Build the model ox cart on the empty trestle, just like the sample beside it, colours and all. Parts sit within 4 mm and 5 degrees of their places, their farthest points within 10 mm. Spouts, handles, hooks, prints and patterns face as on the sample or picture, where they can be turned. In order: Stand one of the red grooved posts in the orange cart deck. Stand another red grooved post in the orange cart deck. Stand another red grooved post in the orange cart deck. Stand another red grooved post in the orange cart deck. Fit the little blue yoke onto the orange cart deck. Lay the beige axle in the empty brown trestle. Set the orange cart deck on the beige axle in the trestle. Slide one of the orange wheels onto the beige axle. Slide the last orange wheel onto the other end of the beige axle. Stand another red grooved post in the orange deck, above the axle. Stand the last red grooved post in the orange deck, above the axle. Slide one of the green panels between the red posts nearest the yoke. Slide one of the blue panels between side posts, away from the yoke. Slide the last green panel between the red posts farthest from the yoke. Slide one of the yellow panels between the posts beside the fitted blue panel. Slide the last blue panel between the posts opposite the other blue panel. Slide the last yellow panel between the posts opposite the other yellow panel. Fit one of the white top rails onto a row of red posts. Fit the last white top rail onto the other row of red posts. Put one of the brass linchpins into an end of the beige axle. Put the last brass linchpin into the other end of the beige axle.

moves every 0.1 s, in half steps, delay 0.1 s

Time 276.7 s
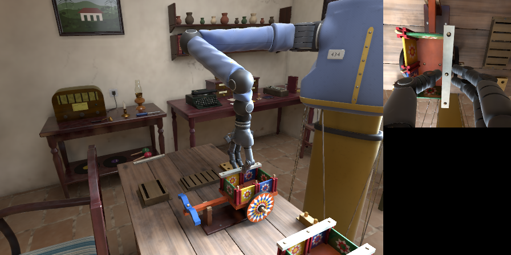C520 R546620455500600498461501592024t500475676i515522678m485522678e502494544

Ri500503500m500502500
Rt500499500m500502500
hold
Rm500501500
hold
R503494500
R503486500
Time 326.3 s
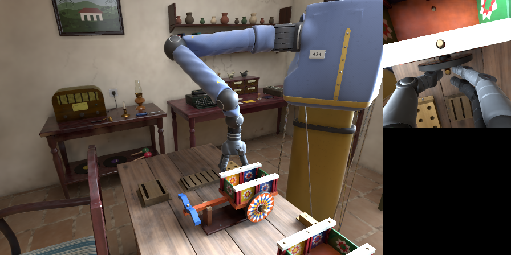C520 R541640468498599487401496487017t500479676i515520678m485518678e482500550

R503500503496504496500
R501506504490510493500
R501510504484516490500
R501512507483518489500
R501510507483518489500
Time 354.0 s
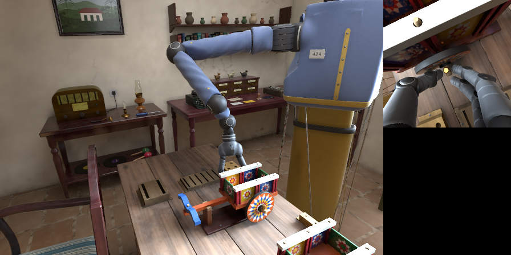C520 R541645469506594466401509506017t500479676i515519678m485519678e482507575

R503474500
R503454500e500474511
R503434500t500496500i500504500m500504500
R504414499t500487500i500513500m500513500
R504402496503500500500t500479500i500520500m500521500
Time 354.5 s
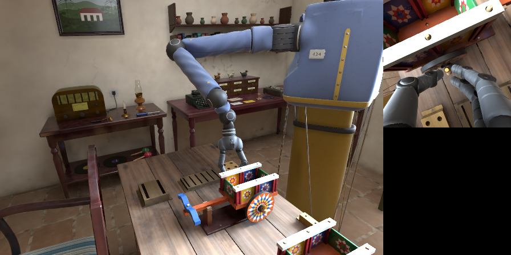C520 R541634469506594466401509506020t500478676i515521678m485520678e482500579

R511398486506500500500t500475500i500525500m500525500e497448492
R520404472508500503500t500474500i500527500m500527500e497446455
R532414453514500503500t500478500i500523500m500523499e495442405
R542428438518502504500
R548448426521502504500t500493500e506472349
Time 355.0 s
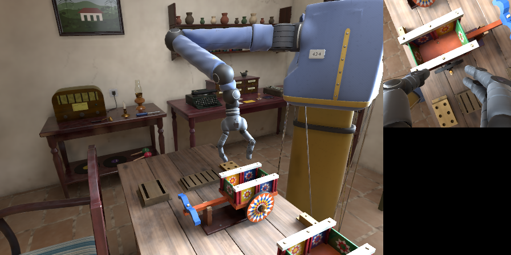C520 R545609462505596472401507507091t500442677i515556679m485556678e481485561

R551466426521500504500e515500351
R552474428521500504500m500501500e522494353
R552476428520500506500e532480351
R548486435518502504500e539482364
R541490442516502504500
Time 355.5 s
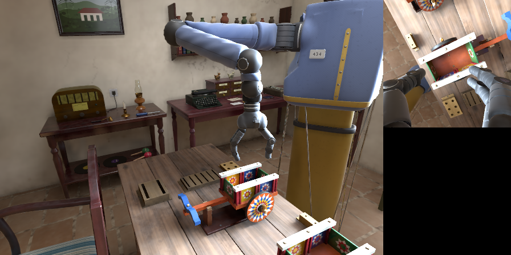C520 R557602444501600490400502509099t500438677i515560678m485560678e488481522

R531498457511500503500
R521506473507500501500e522488449
R511506486504500501500e517478466
R507502493e510476482
Re506488491
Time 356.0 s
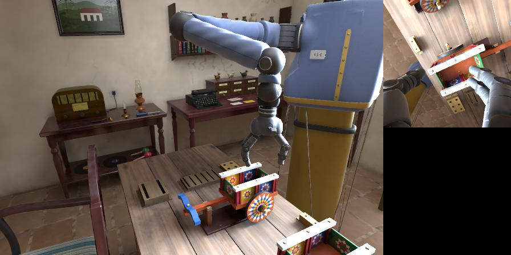C520 R563603435500600499400500510099t500438677i515560678m485560678e494478507

hold
R503498500
hold
hold
hold
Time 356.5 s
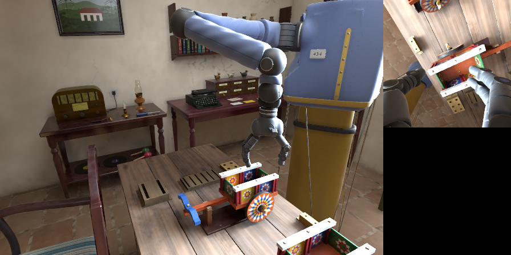C520 R563603435499600499400500510099t500438677i515560678m485560678e495476506

R504498499500506500500t500506500i500495500m500494500
R504500499500512500500t500512500i500489500m500487500
R503502497499518499500i500489500
R501502496497524500500t500508500i500488500m500488500
R503502494496530501500t500507500i500488500m500488500
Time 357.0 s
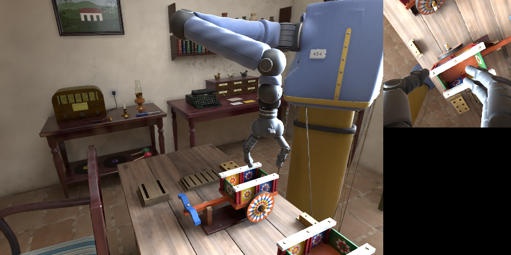C520 R563604434500600498403500522076t500450677i515549678m485548678e495477507

R504504493496534501500t500511500i500488500m500488500
R504506493497536500500t500511500i500488500m500488500
R503506494496538501500t500512500i500487500m500488500e497512503
R503506492496540501500t500512500i500487500m500488500
R504504493496538501500t500513500i500487500m500488500
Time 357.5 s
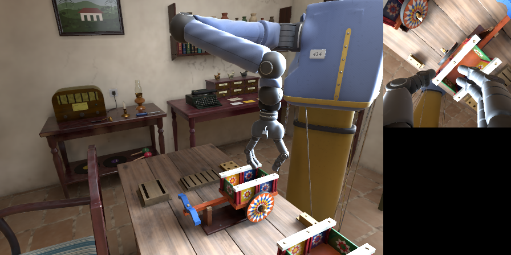C520 R563605432498600495414501551045t500464677i515532678m485531678e495480506

R504504493496538501500t500513500i500494500m500494500
R503504492494538503500t500506500i500494500m500495500
R503506492496538501500t500501499i500498499m500499500
R503506494497538503500t500503499i500495499m500496500e503508492
R503506494497538503500t500502500i500499500m500498500
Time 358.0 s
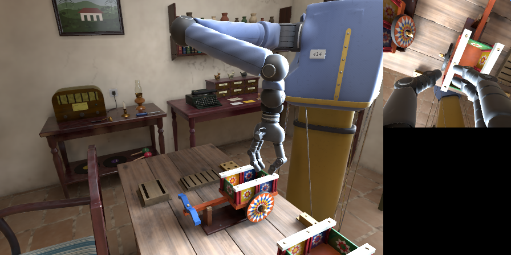C520 R563608430495600493437503578023t500476676i515521678m485522678e495483504

R504504493496538504500t500503499i500498499
R506504491496538504500t500503499i500498499m500498499e510496482
R506506491497538503500t500500501i500501500m500499500e518472470
R503504492499538504500t500499501i500501501e517476472
R503504492499538504500m500501501e514494474
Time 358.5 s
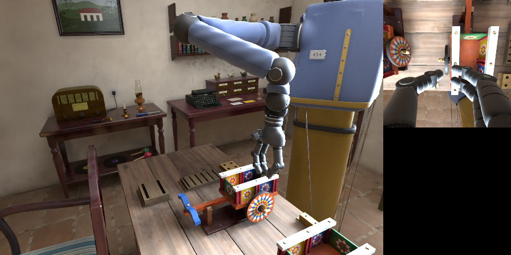C520 R563610427489599493472504596018t500479677i515520678m485519678e499480497

R503508494499540504500
R503504492499538504500
R504506493499538504500e522482466
R504506493499538504500e527468465
R504502490499538504500
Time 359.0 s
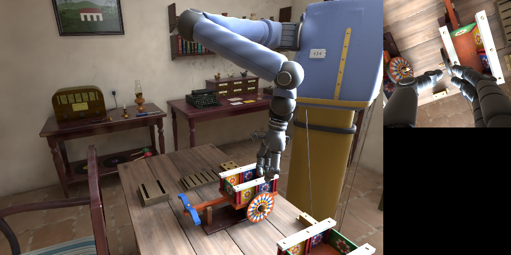C520 R563612425484599496505505600019t500478677i515520678m485520678e503479490

R504504493500538506500
R503504492500538506500e520500472
R503506492501536504500e527482465
R503502494500524503500e521476476
hold
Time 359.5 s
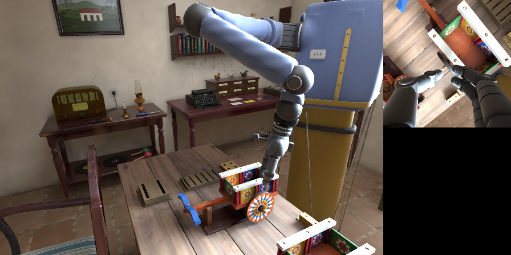C520 R562613423480598502538505593019t500478677i515520678m485520678e510476482

hold
hold
R500500497500514503500
R500504492501532504500
R503506489501538504500
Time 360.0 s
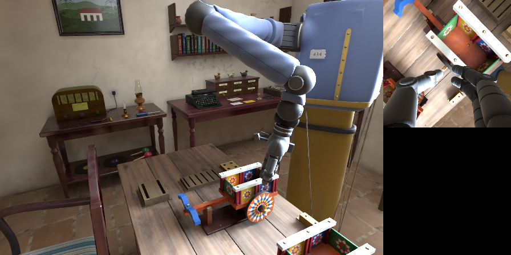C520 R562614422479598505549506587019t500478677i515520678m485520678e512475479

R504506490501538504500e515510479
R503504492501538504500e525488472
R503504492501538504500e524486473
R503504492501538504500e520500477
R501506493503540503500e515512482
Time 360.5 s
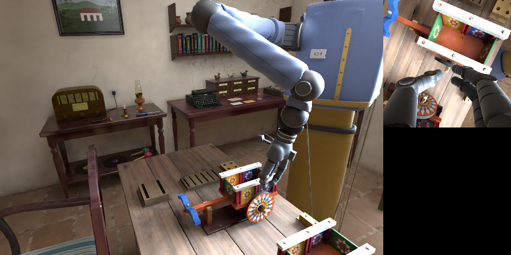C520 R562616420479597513574507567019t500478677i515520678m485520678e517474473

R500506492503540503500e523496477
R501504490503538503500e524492476
R504504490503538503500e515508482
R503506492503538503500
R501512493503538503500
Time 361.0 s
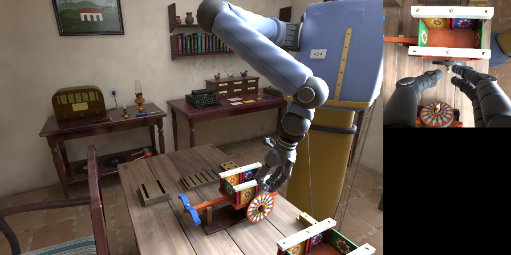C520 R562618418484596523593507536019t500478677i515520678m485520678e522473468

R500520492503536503500
R501536493504536501500
R503550492504534501500
R503556494503528503500
R503554494501522501500
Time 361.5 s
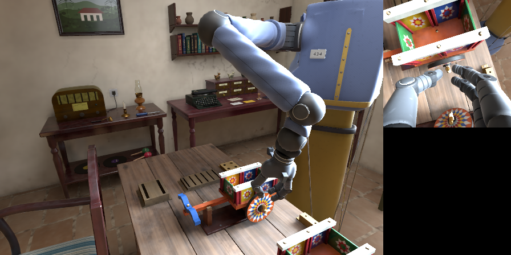C520 R562628416491595531600508504019t500478677i515520678m485520678e522485466

R503544497500516500500e503540492
R503532500500510500500
R503516500
R504510501
R503500500499500501500
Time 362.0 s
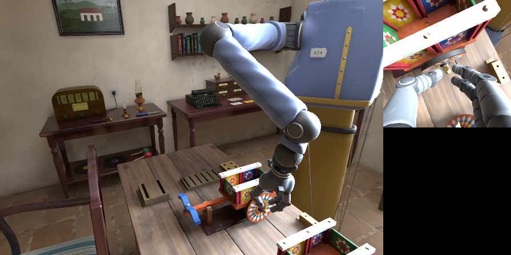C520 R562637415494594532599508494019t500478677i515520678m485520678e523494464

hold
hold
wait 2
R501504501
R501510501
R501514504
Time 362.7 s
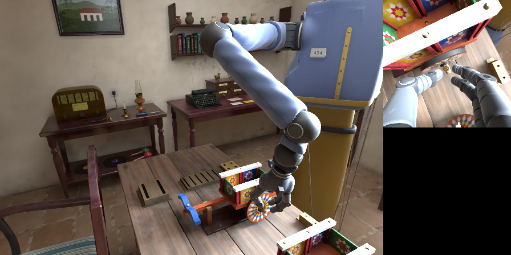C520 R562638415494595532599509494019t500478677i515520678m485520678e523494464

R501514504
R503510503
R506504503
R507500504
hold
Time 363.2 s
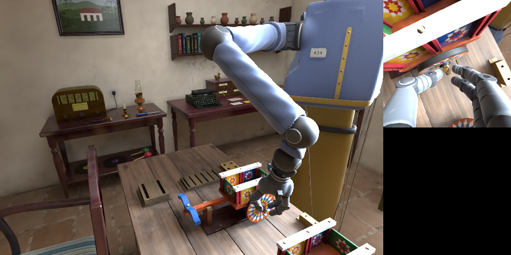C520 R562642416494595532599509494019t500478677i515520678m485520678e523497464

hold
R504498501
hold
hold
hold
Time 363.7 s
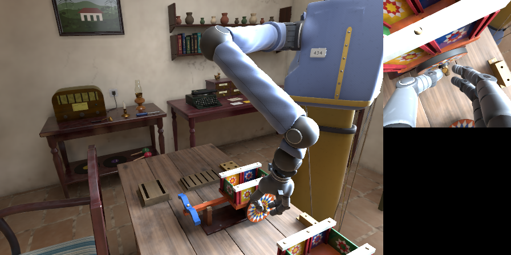C520 R562642416494595532599509494019t500478677i515520678m485520678e523497464

R504496501
hold
R504498501
R504498501
hold
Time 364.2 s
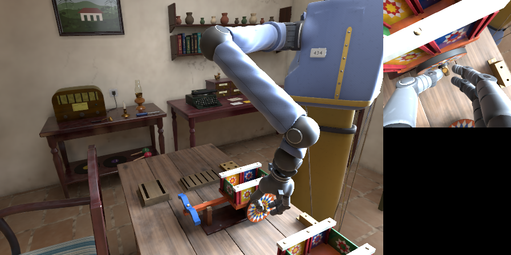C520 R562642416494595532599509494019t500478677i515520678m485520678e523497464

hold
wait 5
R501498499
R499498499
R499496499
R499496499
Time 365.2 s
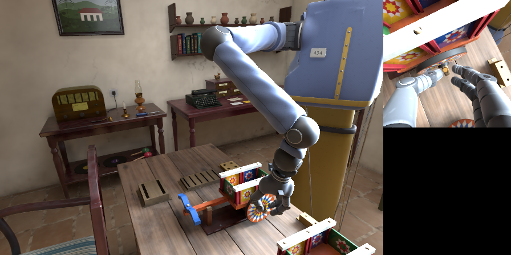C520 R562642416494595532599509494019t500478677i515520678m485520678e523497464

hold
R501498501
hold
hold
hold
R503486500
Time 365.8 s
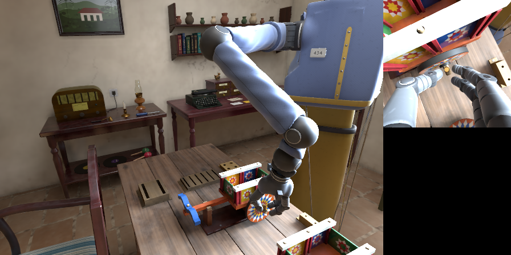C520 R561642416494595532599509494019t500478677i515520678m485520678e523497464

R503470500t500496500i500504500m500504500
R503446500t500488500i500512500m500512500
R501424501t500480500i500520500m500520500e500436503
R500404506499502501500t500475500i500525500m500525500e497410508
R496394513497502500500t500474500i500527500m500527500e489412523
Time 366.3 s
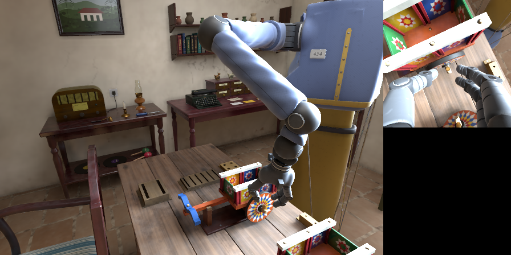C520 R561627416493595531599509494056t500459677i515538678m485539679e522483466

R486398526493500499500t500479500i500522500m500522500e465426550
R475414543492500497500m500514499e444448577
R461428560487502496500m500506499e426470601
R454448572482502496500e416478625
R449462579479500496500
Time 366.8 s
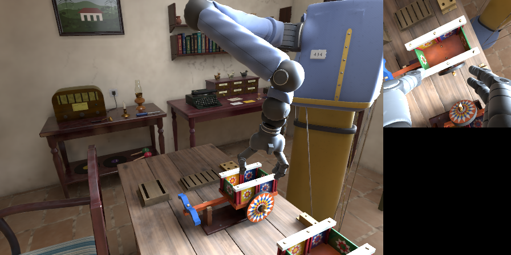C520 R554606426495597522599507492098t500439677i515559679m485560678e510470482

R452472582480500494500
R455476577482502496500
R462486567483502497500
R469494554486500497500e464506605
R478502537490500499500
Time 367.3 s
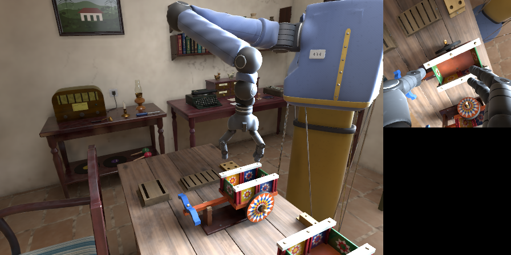C520 R541601447499600502600501491099t500439677i515560678m485560678e490467524

R486506526494500500500
R494506514497500500500
R500504506
R501500501
hold
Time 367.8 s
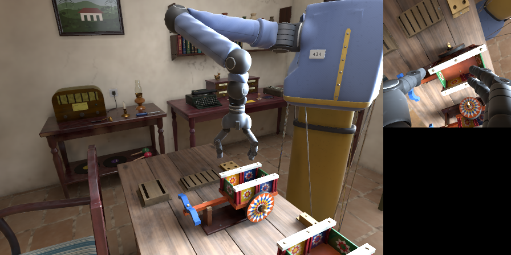C520 R539603450499600499600501491099t500439677i515560678m485560678e487469531

hold
hold
hold
hold
hold
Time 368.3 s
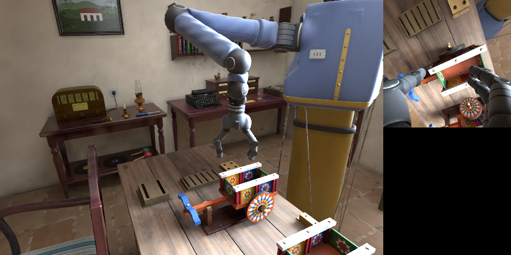C520 R539603451499600499600501491099t500439677i515560678m485560678e487469531

hold
hold
hold
hold
hold
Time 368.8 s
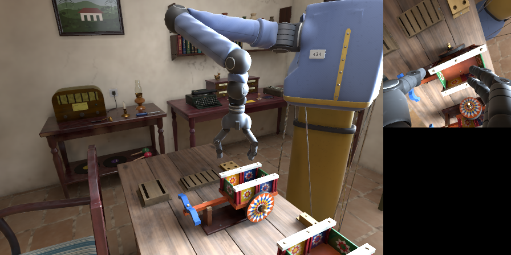C520 R539603450499600499600501491099t500439677i515560678m485560678e487469531

done
